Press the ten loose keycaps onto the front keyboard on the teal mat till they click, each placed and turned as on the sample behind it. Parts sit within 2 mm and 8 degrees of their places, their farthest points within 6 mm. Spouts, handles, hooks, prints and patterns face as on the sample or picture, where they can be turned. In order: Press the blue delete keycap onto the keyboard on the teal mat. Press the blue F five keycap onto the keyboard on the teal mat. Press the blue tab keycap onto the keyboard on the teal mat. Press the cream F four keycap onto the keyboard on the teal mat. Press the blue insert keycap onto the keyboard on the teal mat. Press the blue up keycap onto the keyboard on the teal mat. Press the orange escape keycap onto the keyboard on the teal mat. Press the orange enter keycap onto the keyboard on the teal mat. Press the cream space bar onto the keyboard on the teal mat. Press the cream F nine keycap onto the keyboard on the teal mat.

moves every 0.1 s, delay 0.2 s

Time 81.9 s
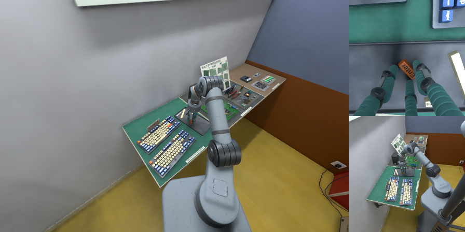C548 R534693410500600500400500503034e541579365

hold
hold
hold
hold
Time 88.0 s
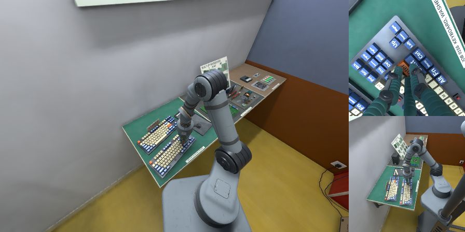C548 R514688358500600500576500435012e529559337

R500510500
R500510500
hold
R500510500
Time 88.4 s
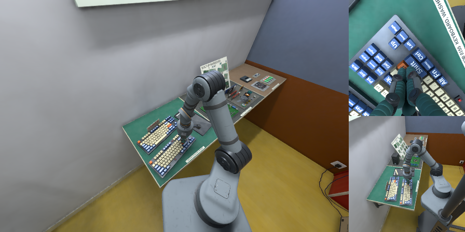C548 R514689359500600500576500435002e528561339

hold
hold
R500502500
R500494501500501500528
R500487505
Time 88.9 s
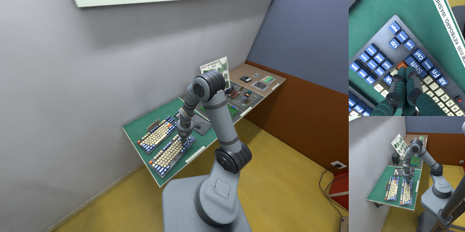C548 R514689359500600500576500435002e528561339

R501483510500503500500
R502484521500506500500
R502487533500508500500
R502493541500510500500
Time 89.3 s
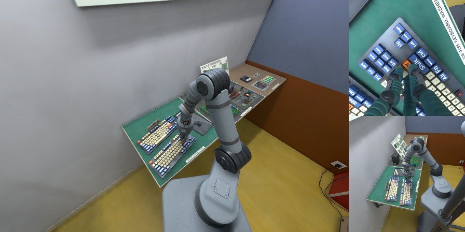C548 R514683362500600500574500432018e531558337

R503498546501512500500
R503500547501512500500
R503500548501512500500
R503500547502512500500
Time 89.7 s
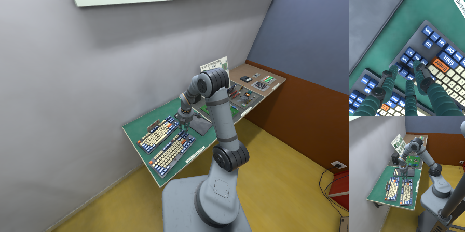C548 R515681380500600500562500421034e533560343

R503501547502512500500
R503503547502512500500
R503506548502512500500
R503509548502512500500
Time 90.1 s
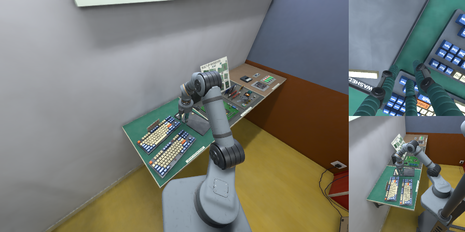C548 R516681400499600501546501411034e533569354

R502512548502512500500
R502513545502511500500
R502513539502509500500
R501511528502507500500
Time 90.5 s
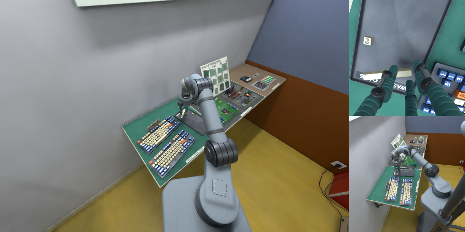C548 R517686421499600501530501404034e531583366

R500507518502504500500
R500503509
hold
R500500501
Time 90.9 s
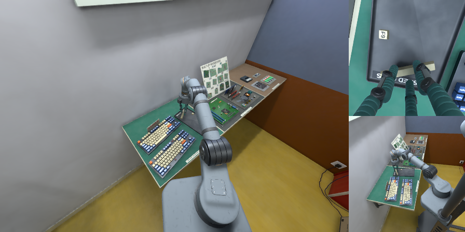C549 R518690431500600502521502402034e529597373

hold
hold
R499504500
R498507500
R499508500
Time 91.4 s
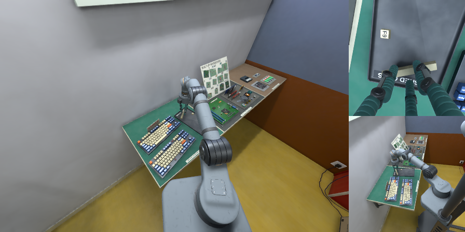C548 R518690431500600503521503402034e529598373

R499507500
R500505500500501500500
hold
hold
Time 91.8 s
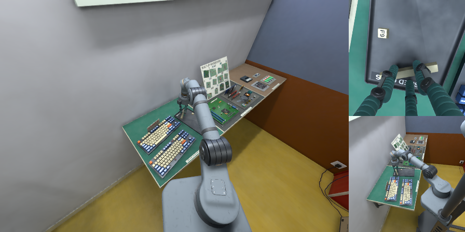C548 R517693431500600503521503402034e528600373

R500500500500500500487
hold
hold
hold
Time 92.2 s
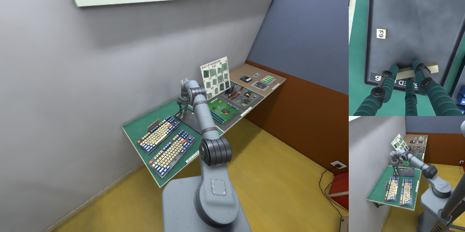C548 R517693431500600503520503402033e528600373

hold
hold
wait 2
R500494500
R500487499
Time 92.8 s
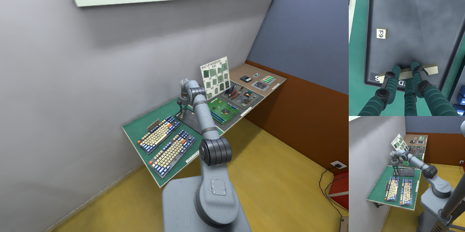C548 R517694431500600503520503402025e528600373

R500482494
R498481486500501500500
R495483475500502500500
R494487463499504500500
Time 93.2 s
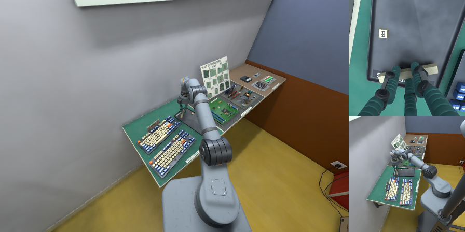C549 R517689430500600503520503402025e529596372

R492489453499505500500
R492492447499505500500e503464471
R491496445498505500500
R492499445498506501500
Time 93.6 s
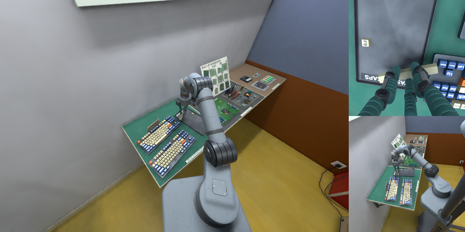C549 R515682416500600504515504401025e529578363

R491501446498506500500
R491502445498505500500
R491501446498505500500
R492500446499506500500
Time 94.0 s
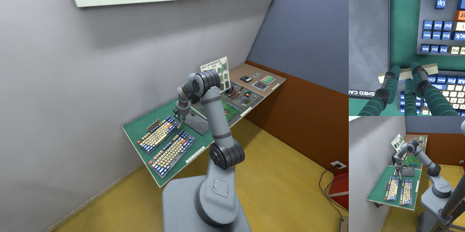C548 R511681393500600504506504400025e529566350

R492501447499506500500
R491501447498506500500
R491501447498505500500
R491502447499505500500
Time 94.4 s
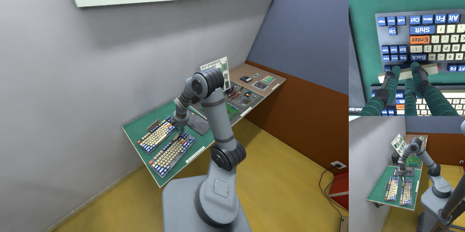C548 R507681369500600505498505400025e527558338

R491503447499506500500e492495473
R491504448498506500500e496500472
R493506452498505500500e497503474
R494508458498504500500
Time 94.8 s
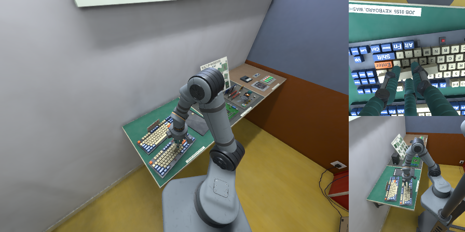C548 R504682346501600504489505401025e523554326

R494508469499503501500
R495506481499502500500e499506487
R498503491e504507492
Re501502499
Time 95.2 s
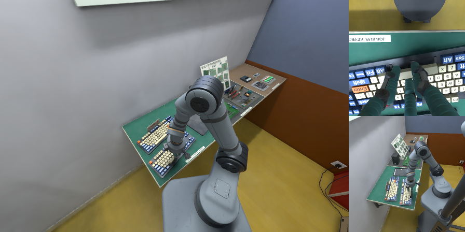C548 R501684328501600504483504402025e520554316

hold
hold
hold
hold
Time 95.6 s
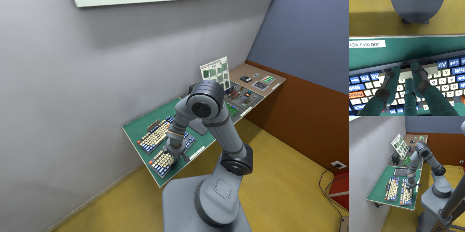C548 R500685325501600503482503402025e521556314

R501503500
R501505500500501500500
R500506500e502506498
R500506500
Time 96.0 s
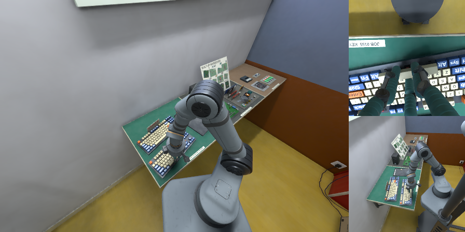C548 R500686326501600503482503402025e521556314

R500505499500500501500
R499503500
hold
hold
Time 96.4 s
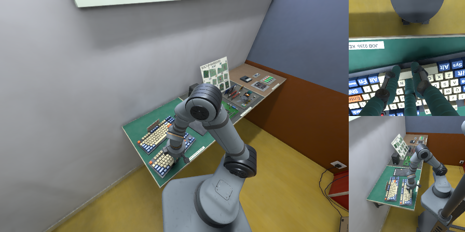C548 R500689326501600503482503402025e520559314

R501500500
hold
R500500500500500500510
R500500500500500500505
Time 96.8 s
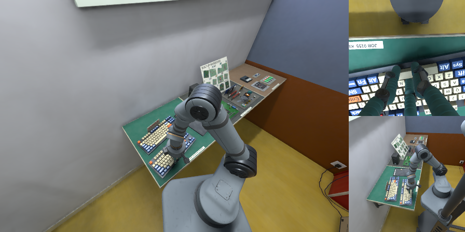C548 R501689325501600503482503402025e521559314

hold
hold
hold
hold
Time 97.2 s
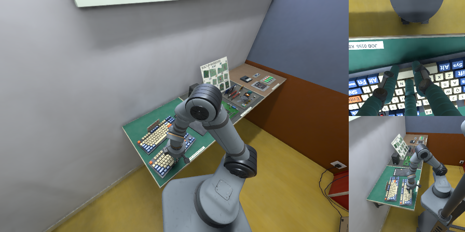C548 R501689325501600503482503402030e521559314

R500500500499500500500
R500499500
R500498501499500500500
R500498500498500500500
hold
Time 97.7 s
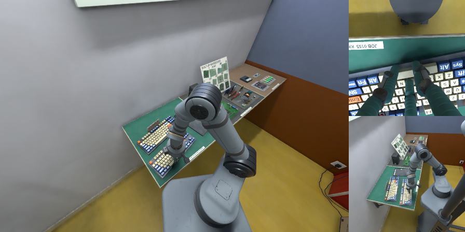C549 R501689325500600502481502402030e521559314

hold
hold
R498499502500500501470
R496500503
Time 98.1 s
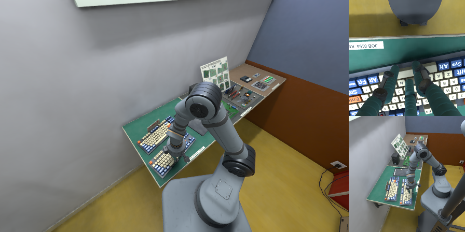C549 R501688325500600500481500402030e521559315

R497500503
hold
R499504500
R500508500
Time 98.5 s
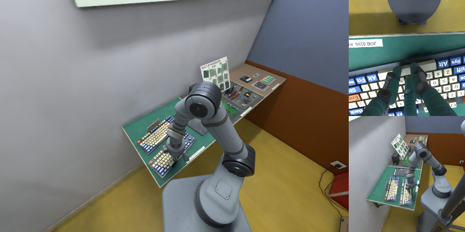C549 R500688326500600500481500402017e521559316

R500509500
R500510500
hold
hold
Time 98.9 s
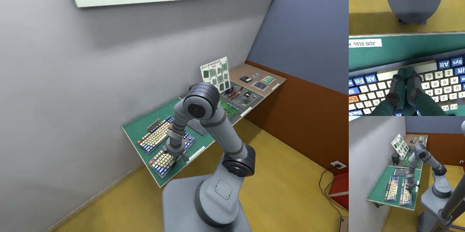C548 R499690327500600500481500402002e519560317

R500502500499500499500
R500494501499500499522
R502487505
R505483510500501500500
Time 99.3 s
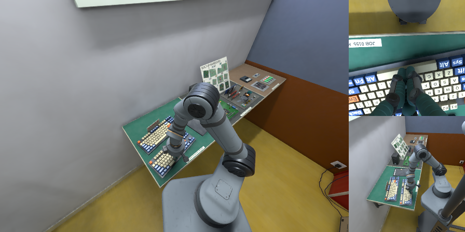C548 R499689327500600500482500402002e519560317

R509484521500503500500
R512487532500504500500
R515493540500505499500
R516498545500506499500
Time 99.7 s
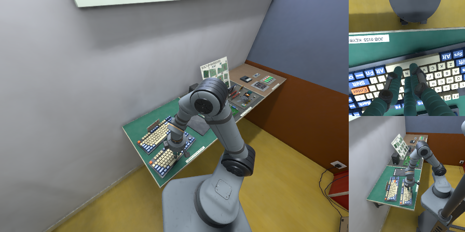C548 R501683332500600500479500402022e525556318

R517501546501506500500
R517501546501506500500
R518500546501506499500
R518500547501506499500
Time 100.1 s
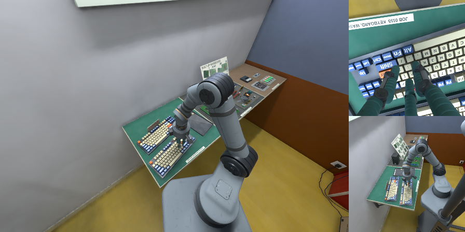C549 R508681350500600499471499404028e532557327

R517500547501506500500
R517500546501506500500
R517500546501506499500
R517500547501506499500
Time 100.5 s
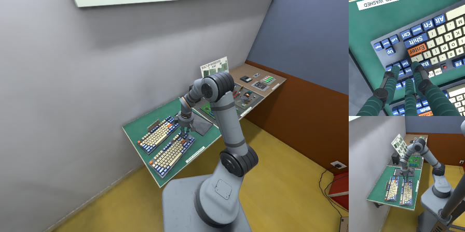C548 R516681371500600499463499407028e536561338

R517500547501506500500
R517501546501506500500
R517503547502506499500
R517506547502506499500
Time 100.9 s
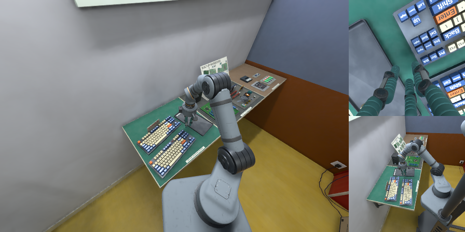C548 R523681392500600499454499411028e540568350

R517510547501506500500
R517512547501506500500
R515513544501505500500
R513513538501504499500
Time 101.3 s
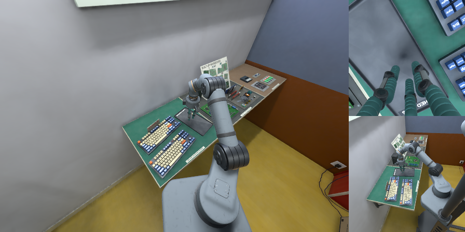C548 R531684412500600499446499416028e542580362

R509511527502504499500
R505508517
R502504508
hold
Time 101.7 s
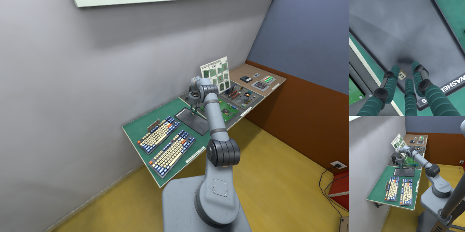C549 R536689427500600499440499420028e542596372

hold
hold
R500503501
R499506501
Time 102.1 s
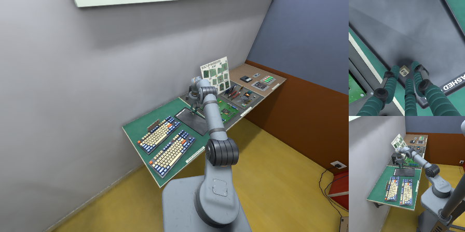C548 R537690430500600500440500420028e542598373

R499508501
R499507500
R500504500
hold
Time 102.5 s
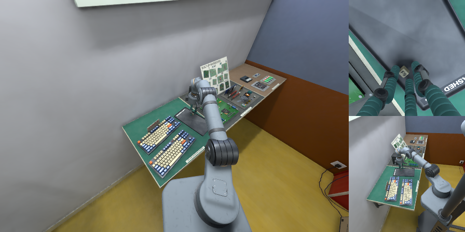C548 R537693430500600500440500420028e541600373

hold
R500500500500499500488
hold
hold
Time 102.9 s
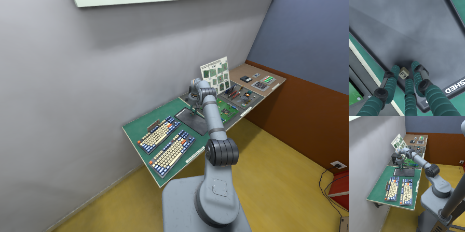C548 R537694430500600500440500420028e541601373

hold
hold
hold
hold
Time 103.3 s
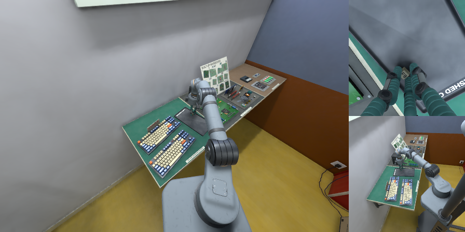C548 R537694430500600500441500419019e541601373

hold
R500494500
R499487499500501500500
R497483495500504500500
R493482489500507500500e501481491
R486483479500514500500e498472486
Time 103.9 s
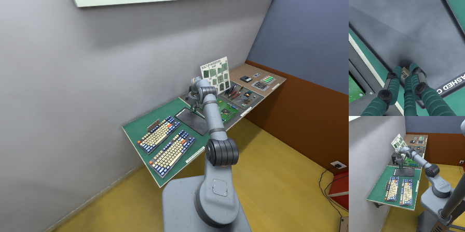C549 R536690429500600500440500420019e541599373

R481486469499520500500
R475489462500525501500
R472492458500529501500
R472495455499531500500
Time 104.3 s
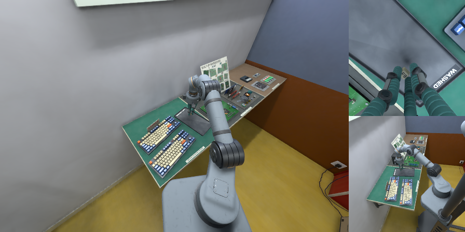C548 R530683419500600500422500437019e540586367

R472499455499531500500
R470501455499531501500
R472500456499530501500
R472501456499531500500
